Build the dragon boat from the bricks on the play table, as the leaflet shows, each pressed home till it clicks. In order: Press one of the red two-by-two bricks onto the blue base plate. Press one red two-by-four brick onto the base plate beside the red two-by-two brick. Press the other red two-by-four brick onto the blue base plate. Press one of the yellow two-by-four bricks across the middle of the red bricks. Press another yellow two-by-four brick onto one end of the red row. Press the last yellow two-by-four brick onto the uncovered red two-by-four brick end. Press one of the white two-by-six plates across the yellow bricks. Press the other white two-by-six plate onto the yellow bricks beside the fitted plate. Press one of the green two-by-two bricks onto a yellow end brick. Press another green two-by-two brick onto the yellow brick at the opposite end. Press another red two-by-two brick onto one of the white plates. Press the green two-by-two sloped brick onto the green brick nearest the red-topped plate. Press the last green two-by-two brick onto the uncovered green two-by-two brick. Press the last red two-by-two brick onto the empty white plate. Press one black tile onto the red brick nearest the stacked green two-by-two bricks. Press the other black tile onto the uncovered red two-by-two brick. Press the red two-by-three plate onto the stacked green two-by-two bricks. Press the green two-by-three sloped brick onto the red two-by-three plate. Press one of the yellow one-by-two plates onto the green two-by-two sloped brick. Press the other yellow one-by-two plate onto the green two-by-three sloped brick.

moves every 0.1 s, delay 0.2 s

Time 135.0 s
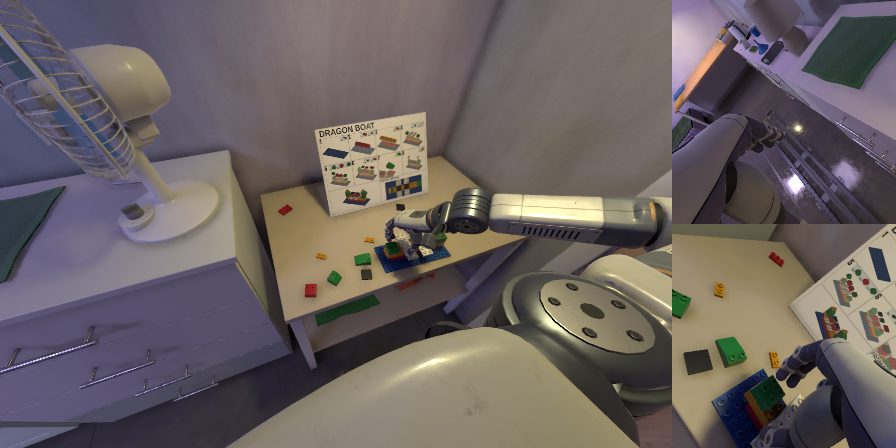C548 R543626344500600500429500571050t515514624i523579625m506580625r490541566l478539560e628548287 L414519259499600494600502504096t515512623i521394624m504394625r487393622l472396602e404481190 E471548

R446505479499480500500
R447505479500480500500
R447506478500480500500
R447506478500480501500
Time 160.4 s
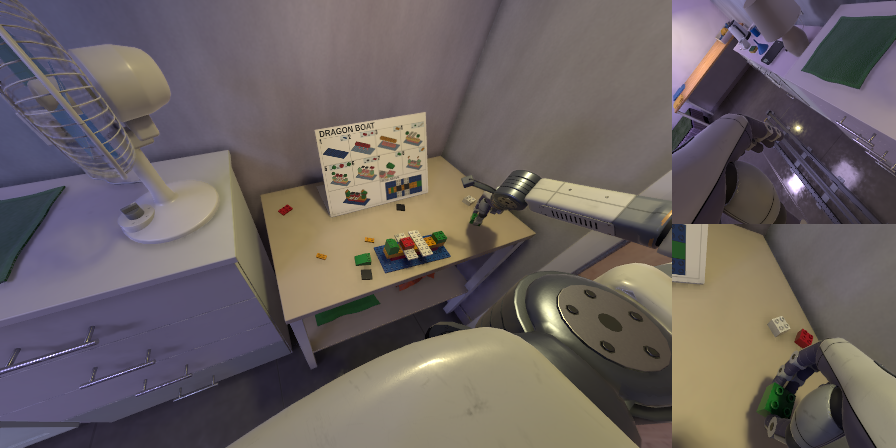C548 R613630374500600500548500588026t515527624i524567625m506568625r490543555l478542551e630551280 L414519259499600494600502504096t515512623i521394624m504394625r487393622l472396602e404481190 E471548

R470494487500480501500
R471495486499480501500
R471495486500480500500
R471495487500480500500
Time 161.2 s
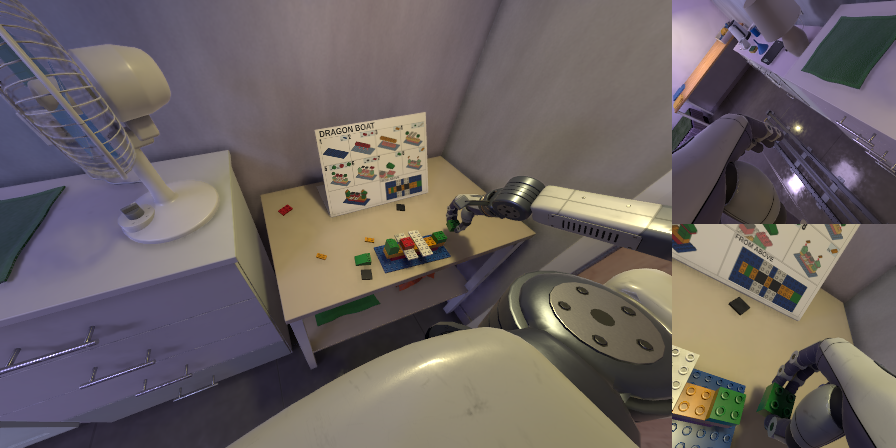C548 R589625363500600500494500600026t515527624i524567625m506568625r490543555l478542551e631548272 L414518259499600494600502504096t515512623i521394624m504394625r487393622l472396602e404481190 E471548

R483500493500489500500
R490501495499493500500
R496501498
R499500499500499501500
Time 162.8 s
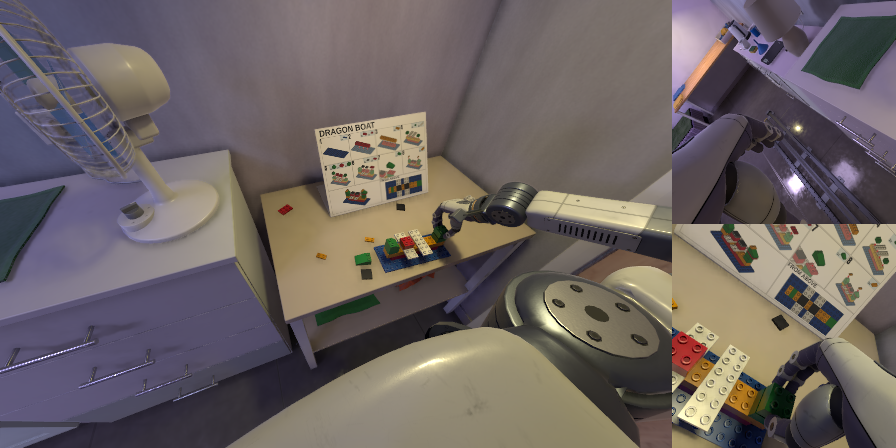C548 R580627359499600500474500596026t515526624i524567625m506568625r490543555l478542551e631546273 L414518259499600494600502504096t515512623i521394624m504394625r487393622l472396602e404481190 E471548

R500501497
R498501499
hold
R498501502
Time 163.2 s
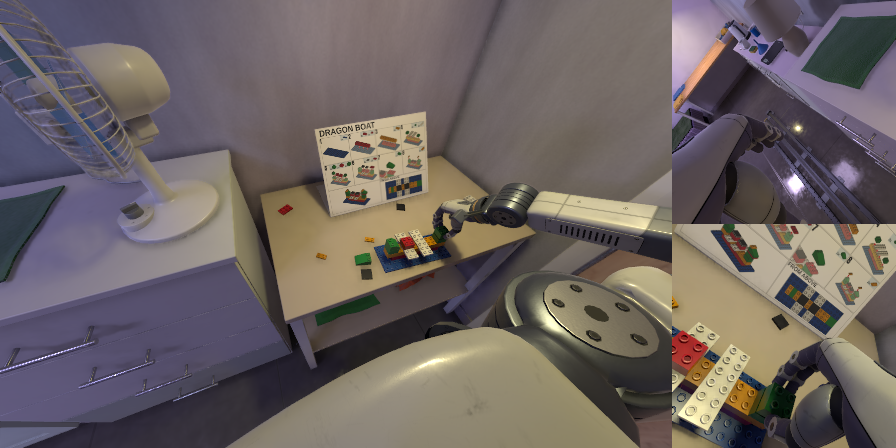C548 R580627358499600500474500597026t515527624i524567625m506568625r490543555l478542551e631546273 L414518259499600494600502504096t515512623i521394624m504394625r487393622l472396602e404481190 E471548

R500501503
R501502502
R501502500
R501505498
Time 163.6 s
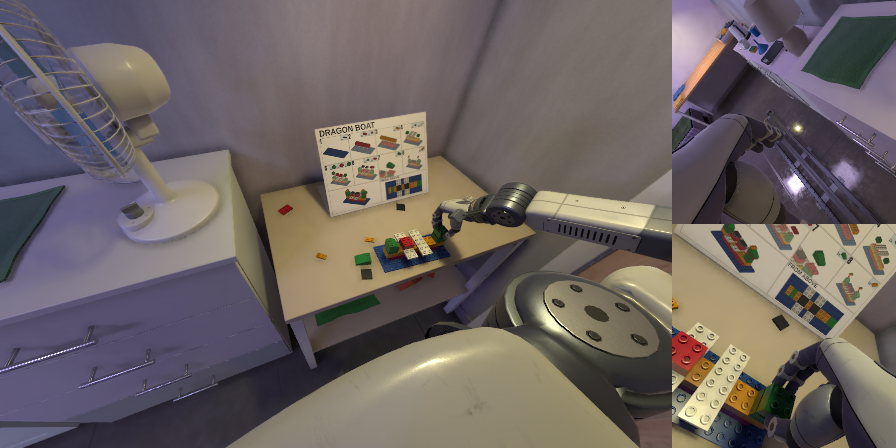C548 R580627359499600500474500597026t515526624i524567625m506568625r490543555l478542551e631546273 L414518259499600494600502504096t515512623i521394624m504394625r487393622l472396602e404481190 E471548

R501507498
R502510498
R502511498
R502510498499500499500
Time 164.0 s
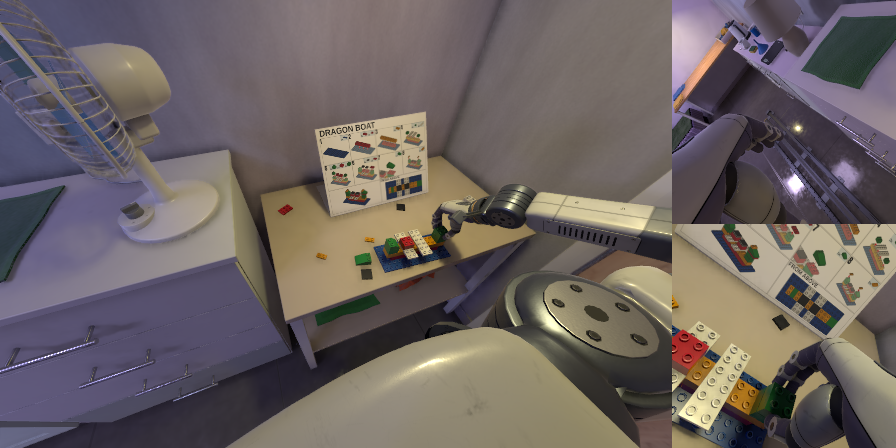C548 R580628359499600501474499596026t515527624i524567625m506568625r490543555l478542551e631546273 L414518259499600494600502504096t515512623i521394624m504394625r487393622l472396602e404481190 E471548

hold
R501507499
R501504499
hold
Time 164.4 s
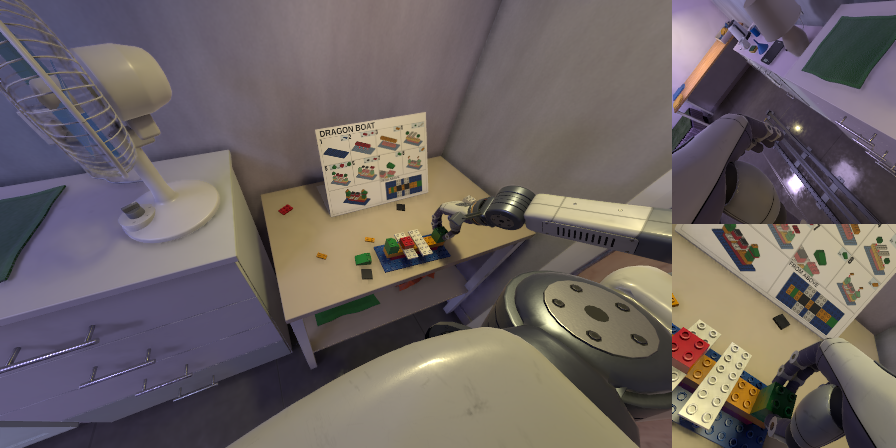C548 R580628359500600501474499596026t515527624i524568625m506568625r490543555l478542551e631547274 L414518259499600494600502504096t515512623i521394624m504394625r487393622l472396602e404481190 E471548

R501504499
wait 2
R501503499t502518494i499490497m500491497
R501502499t500506498i499497499m500497499
Rt500499500i500501500m500501500
R501501500t500497500i500503500m500503500
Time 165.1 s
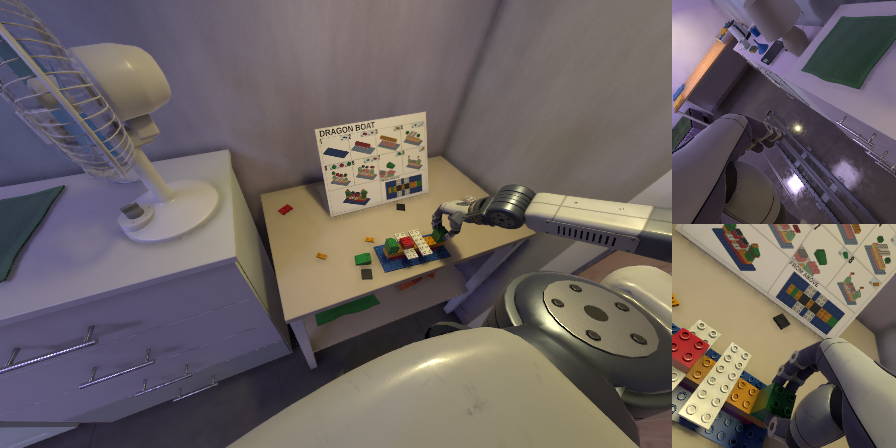C548 R580628358500600500474500596026t515527624i524568625m506568625r490543555l478542551e631546274 L414518259499600494600502504096t515512623i521394624m504394625r487393622l472396602e404481190 E471548

R501500500t500495500i500505500m500505500
R501497500t500488500i500512500m500512500r500498504l500499504
R502489501t500490500i500509500m500509500l500499503e501500494
R505482504500502500500i500505500m500505500r500498507l501498506
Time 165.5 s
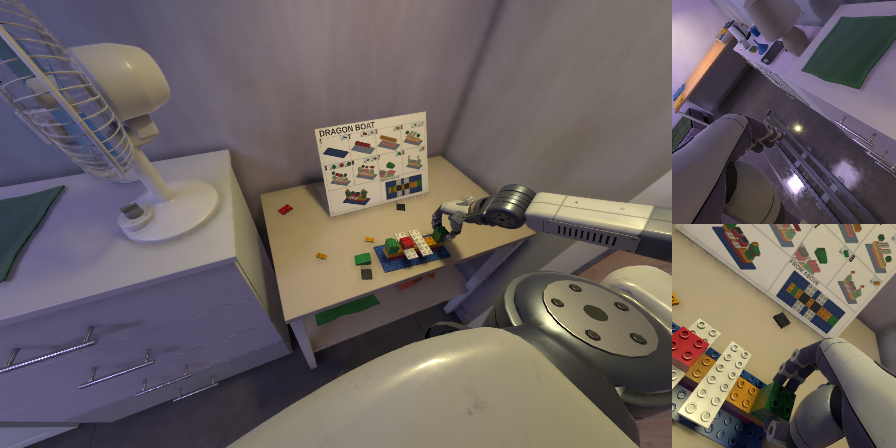C548 R580628358500600500474500596035t515522624i524572625m506572625r490543556l478541551e631546273 L414518259499600494600502504096t515512623i521394624m504394625r487393622l472396602e404481190 E471548

R518484515500506500500t500498500l500500503
R532492525500511500500r500500502l500500503
R542499533500515500500r500500502l500500502
R545504535500516500500r500500502e499506513
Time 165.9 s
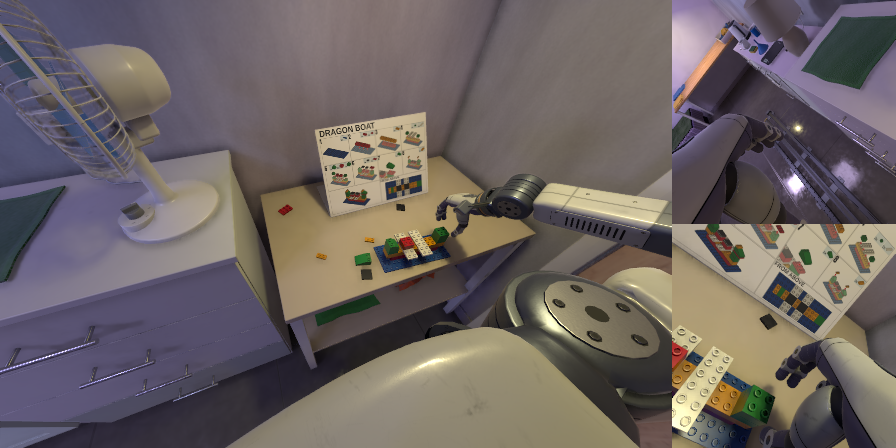C548 R585623362500600500479500598051t515514624i524580625m506580625r490541563l478540556e631546272 L414518259499600494600502504096t515512623i521394624m504394625r487393622l472396602e404481190 E471548

R546507535500516500500
R545508534500516500500r500500502l501500501
R544509534500516500500l501500501
R544510535501516499500
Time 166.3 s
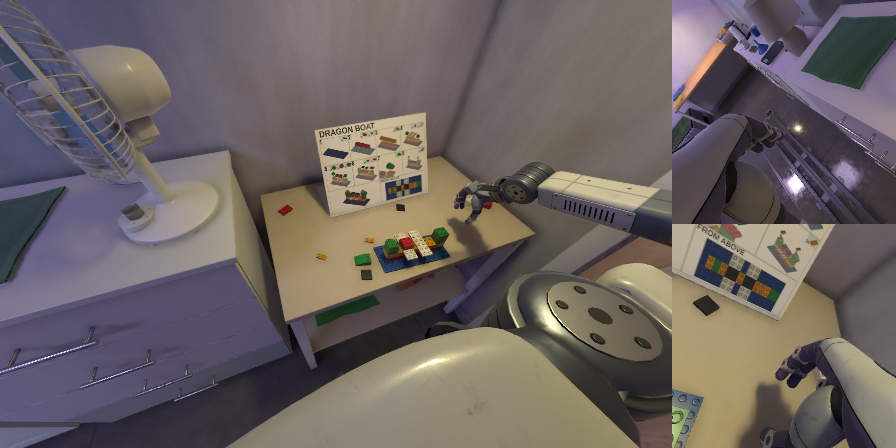C548 R603625376499600499501501600051t515514624i524580625m506580625r490541564l478540558e630548277 L414519259499600494600502504096t515512623i521394624m504394625r487393622l472396602e404481190 E471548

R545511535501516499500r500499501
R546512535500516499500
R545513534500515500500
R544513535500515499500
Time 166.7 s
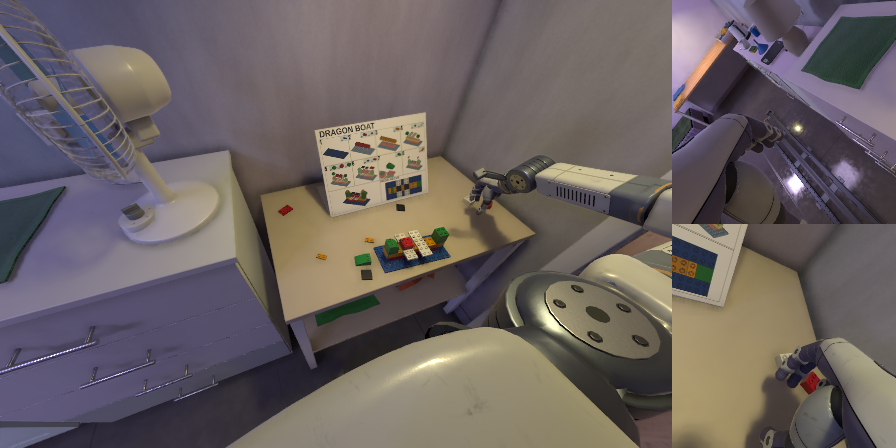C548 R621629390499600500523500597051t515514624i524579625m506580625r490540566l479540559e628549288 L414519259499600494600502504096t515512623i521394624m504394625r487393622l472396602e404481190 E471548

R541513532501515499500
R536513529501513499500
R529512522500510499500
R520510516500507499500
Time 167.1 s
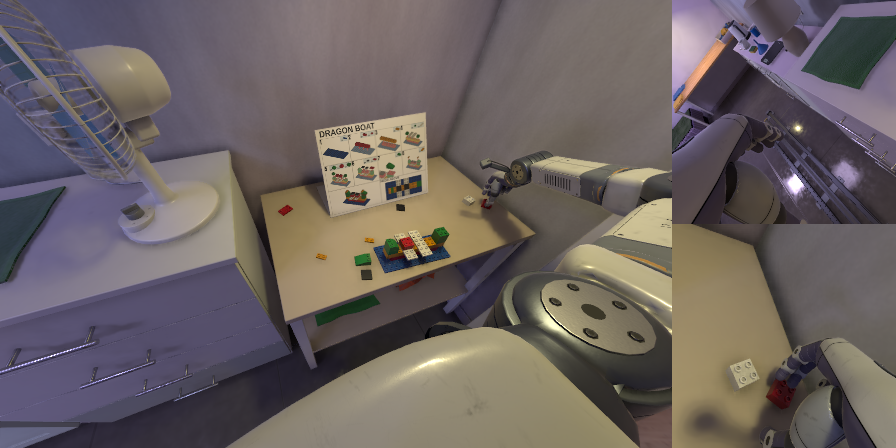C548 R638634403499600500543501590051t515514624i524579625m506580625r490540566l479540559e621553304 L414519259499600494600502504096t515512623i521394624m504394625r487393622l472396602e404481190 E471548

R511506508
hold
hold
R500500500
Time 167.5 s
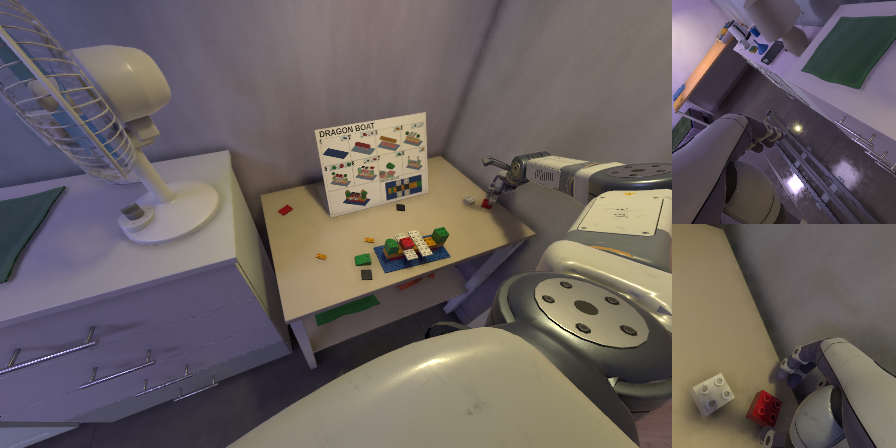C548 R645637408499600499550501587051t515514624i524579625m506580625r490540566l479540559e614557314 L414519259499600494600502504096t515512623i521394624m504394625r487393622l472396602e404481190 E471548

hold
R500506500t500505501i500495500m500496501
R500515500
R500519499t500505500i500495500m500495500
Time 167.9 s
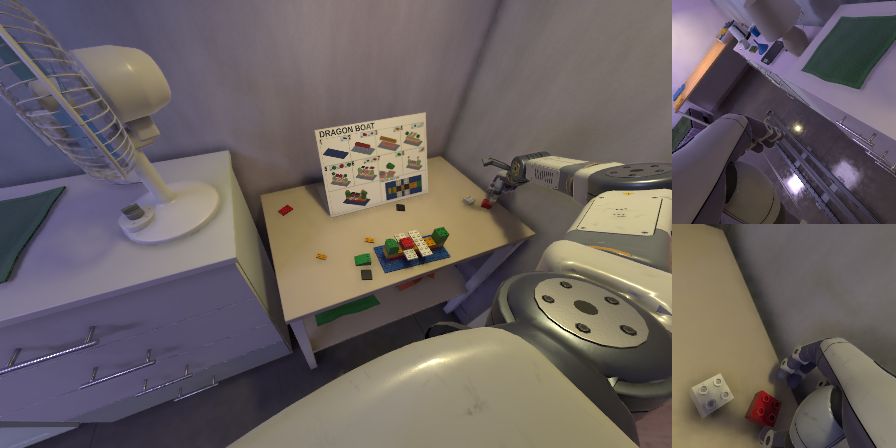C548 R645637409500600500550500587051t515514624i524579625m506579625r490540566l479540559e614557314 L414519259499600494600502504096t515512623i521394624m504394625r487393622l472396602e404481190 E471548

R500516500t500505500i500495500m500494500
R500510500t500505500i500495500m500494500
Rt500504500i500495500m500495500
Rt500504500i500494500m500494500
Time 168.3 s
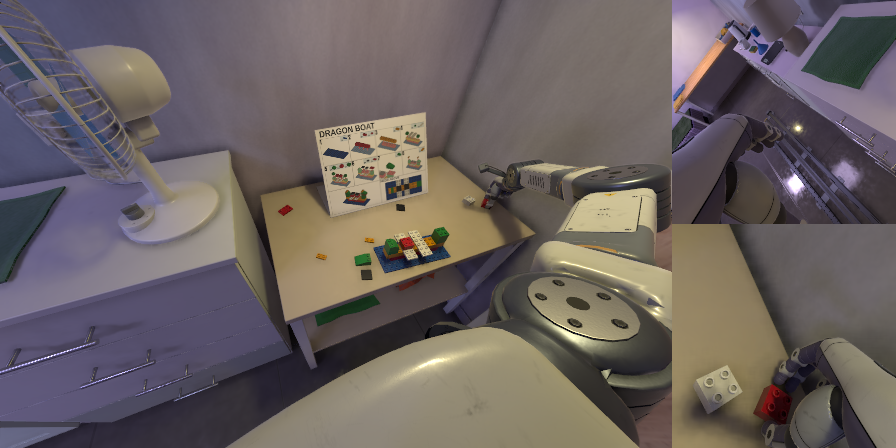C548 R645644408500600500550500587037t515520625i524573626m506573626r490540566l479540559e612559316 L414519259499600494600502504096t515512623i521394624m504394625r487393622l472396602e404481190 E471548

Rt500505500i500494500m500494500
Rt500502500i500494500m500494500
Rt500506499i499497499m500498499r500500499
Rt501517496i499494498m500494497r500500497l500500498
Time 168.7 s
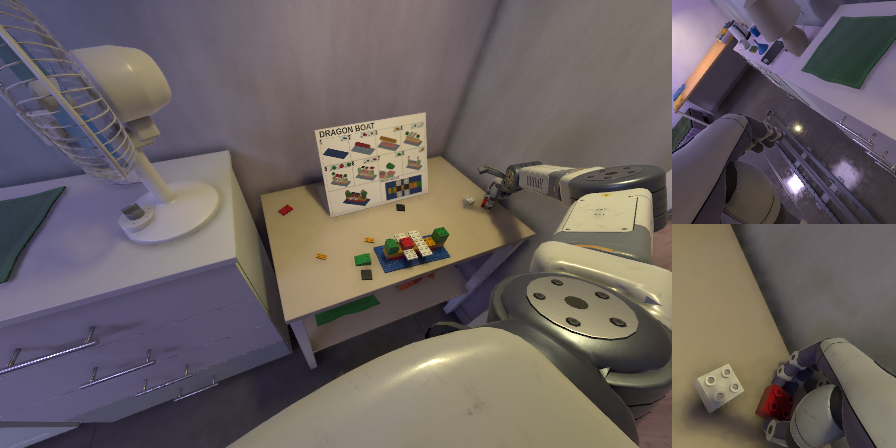C548 R645644409500600500550500587029t515523625i524567626m506567626r490540566l479540559e612560317 L414519259499600494600502504096t515512623i521394624m504394625r487393622l472396602e404481190 E471548

Rt502527491i498490496m500491495
Rt503527491i498488496m500489495r500500497l501500497
Rt503527491i498486496m499487495r500500497
Rt503525492m499486495l501501498
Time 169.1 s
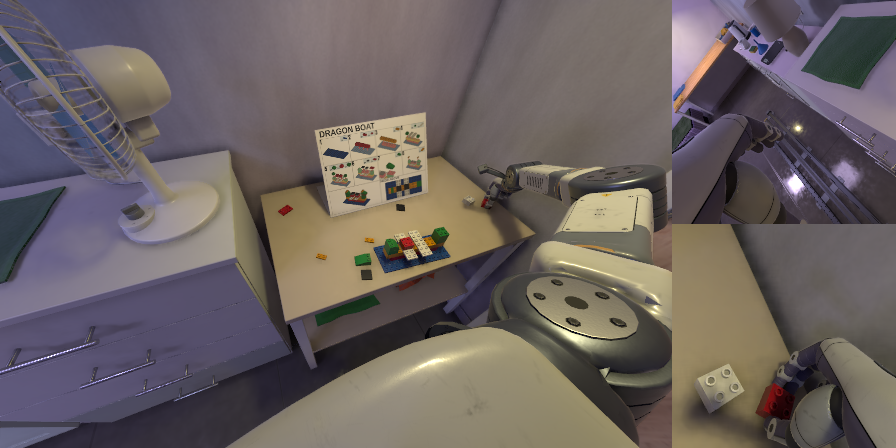C548 R645644409500600500550500587026t515526624i524567625m506567625r490540564l478540557e611560317 L414519259499600494600502504096t515512623i521394624m504394625r487393622l472396602e404481190 E471548

R500499500r500500497l500501498
R498491499l500500498
R493482496500498500500r500501497l500500498
R482477488500495500500
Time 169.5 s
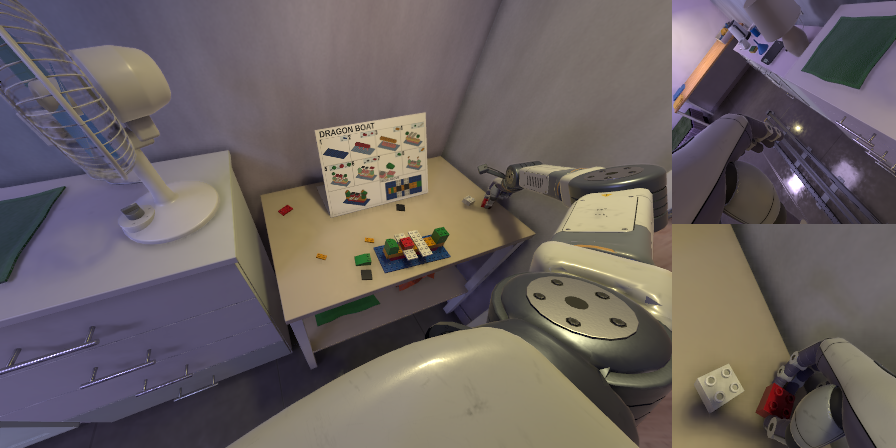C548 R645644408500600500550500587026t515526624i524566625m506566625r490540561l479541554e612560317 L414519259499600494600502504096t515512623i521394624m504394625r487393622l472396602e404481190 E471548

R471477479500491500500r500501497l500501498
R461477474500489500500e525487458
R458478472500488501500e522492459
R456481471500488501500t502526492r500501499l500501499e518495462 Le501502500
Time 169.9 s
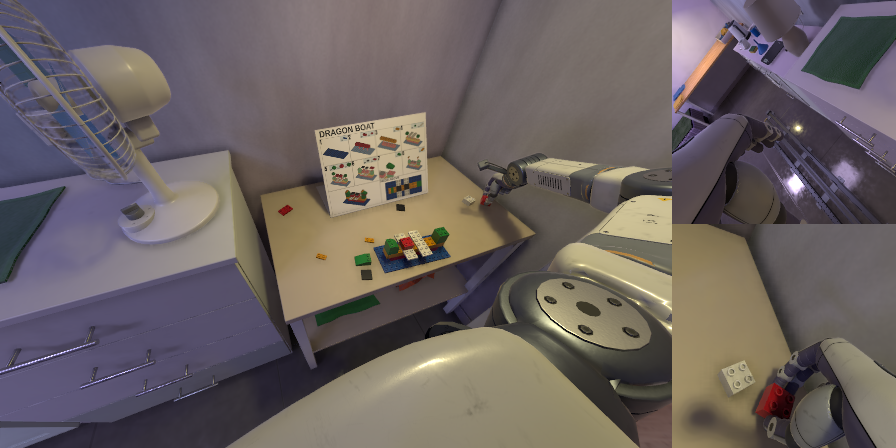C548 R637635403500600500542500591026t515526624i524566625m506566625r490541558l478541552e619554307 L414519259499600494600502504096t515512623i521394624m504394625r487393622l472396602e404481190 E471548

R456483470500487501500e515494466
R454485470500487501500e511496471
R454486470499487501500r500502499e509498473
R454488470499487500500
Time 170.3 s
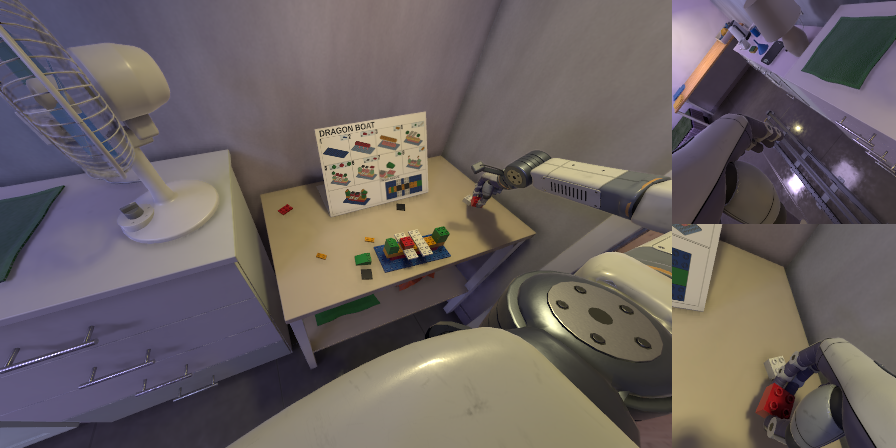C548 R619627391500600501526499596026t515525624i524566625m506566625r490541556l478542551e627551292 L414518259499600494600502504096t515512623i521394624m504394625r487393622l472396602e404481190 E471548

R454489470499487500500
R453490469499487501500
R453491469499487501500
R453493468500486500500
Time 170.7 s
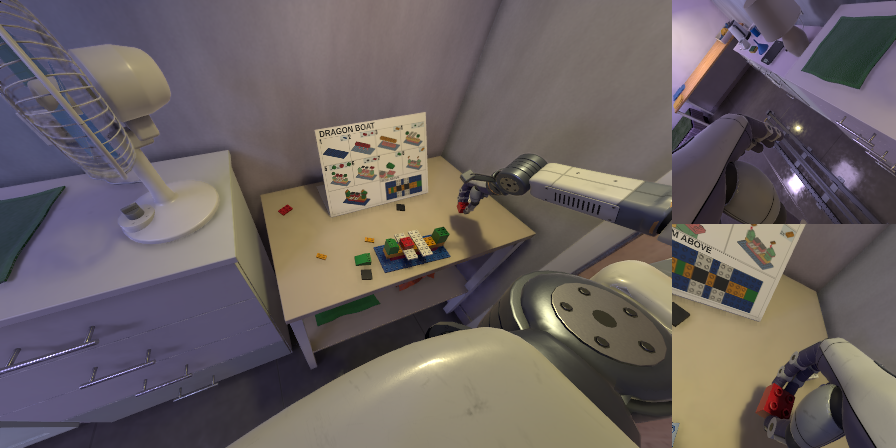C548 R601622379500600500509500600026t515525624i524566625m506566625r490543556l478542551e630550282 L414519259499600494600502504096t515512623i521394624m504394625r487393622l472396602e404481190 E471548

R454496469500487500500e502500490
R454499469499487501500e501501494
R455503470499487501500e500501499
R458510473499488501500e499501505
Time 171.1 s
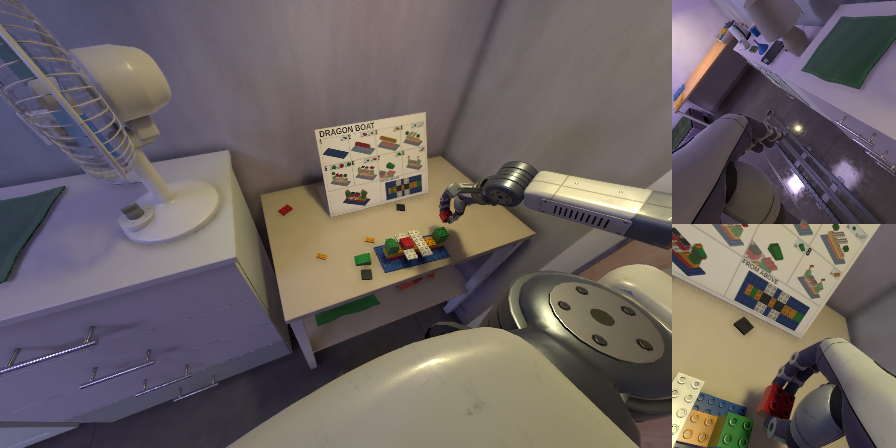C548 R582619366501600501491500600026t515525624i524566625m506566625r490543556l478542551e631548277 L414519259499600494600502504096t515512623i521394624m504394625r487393622l472396602e404481190 E471548

R465516477500490500500e498503509
R478519486500494500500
R488519492500496500500
R495513497
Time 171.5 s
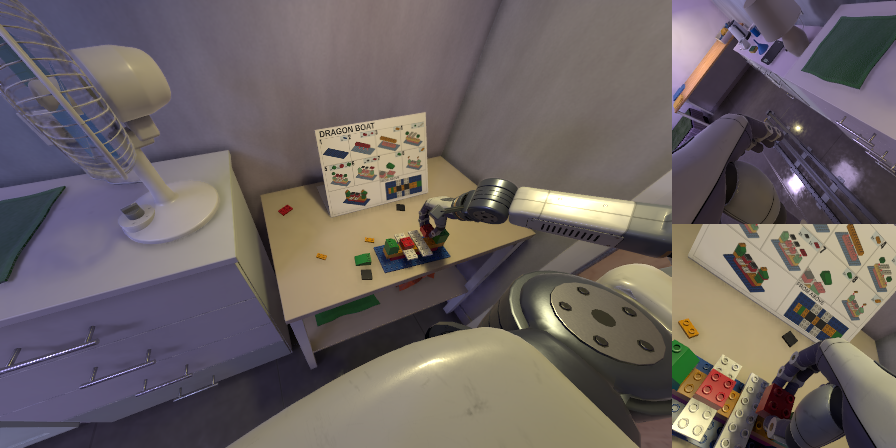C548 R566624356500600500475500597026t515525624i524566625m506566625r490543556l478542551e631549278 L414519259499600494600502504096t515512623i521394624m504394625r487393622l472396602e404481190 E471548

hold
hold
hold
R500504500
R501507499
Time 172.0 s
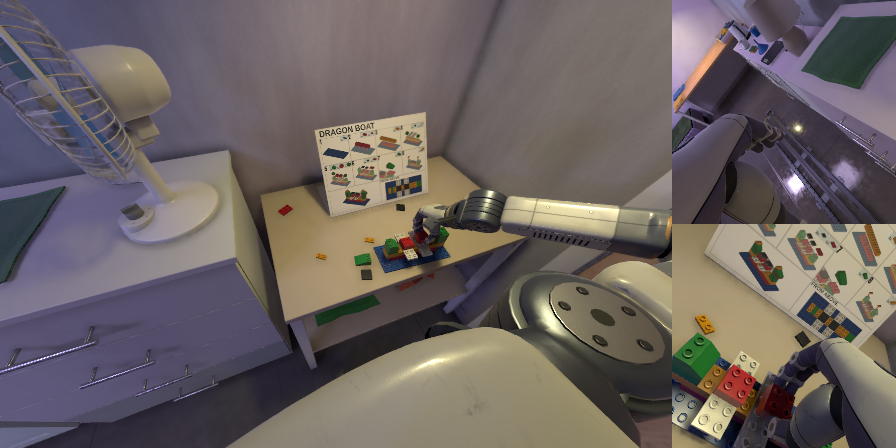C548 R564628355500600500473500596026t515525624i524566625m506566625r490543556l478542551e630550280 L414519259499600494600502504096t515512623i521394624m504394625r487393622l472396602e404481190 E471548

R500507499
R500505500
R500503501
R500501502
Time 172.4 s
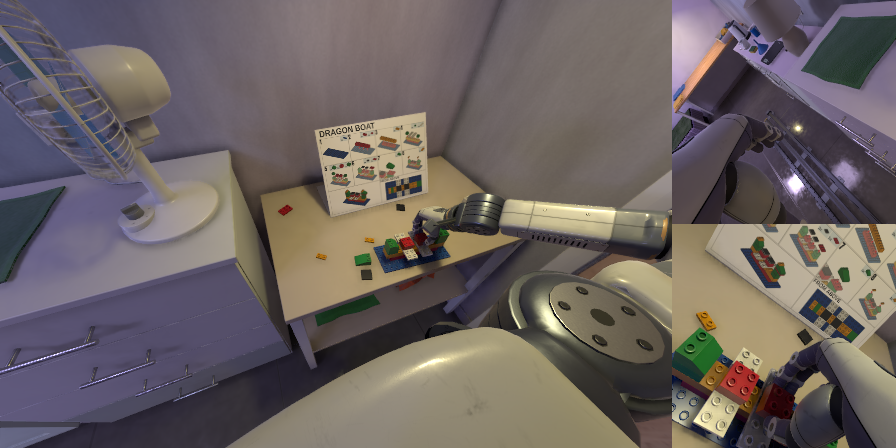C548 R564630354500600500473500596026t515525624i524566625m506566625r490543556l478542551e630550281 L414519259499600494600502504096t515512623i521394624m504394625r487393622l472396602e404481190 E471548

R501501501
R502501500
R502501498
R500501497
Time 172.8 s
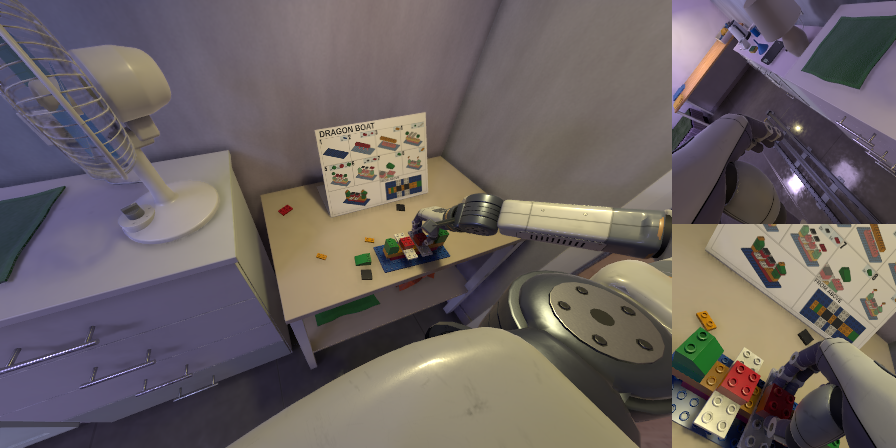C548 R565631355500600500473500596026t515525624i524566625m506566625r490543556l478542551e630550282 L414519259499600494600502504096t515512623i521394624m504394625r487393622l472396602e404481190 E471548

R498501498
R497501501
R498501502
R500501503
